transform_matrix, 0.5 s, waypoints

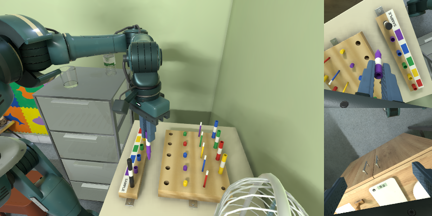R 306 -295 312, 0 0 -100, 0 100 0, 110. L 397 230 155, 1 0 -100, -92 40 -1, 12. Base. Camera 568 -106 483, -31 78 -54, 93 38 2
right matrix: -1.000 0.001 0.000 0.306 0.001 1.000 0.001 -0.295 0.000 0.001 -1.000 0.312; gripper: 0.110
left matrix: -0.398 -0.917 0.013 0.397 -0.917 0.398 0.003 0.230 -0.008 -0.011 -1.000 0.155; gripper: 0.012
base: 0.000 0.000 0.000

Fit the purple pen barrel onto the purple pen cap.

left matrix: -0.397 -0.918 0.005 0.353 -0.918 0.397 -0.001 0.222 -0.001 -0.005 -1.000 0.117; gripper: 0.000
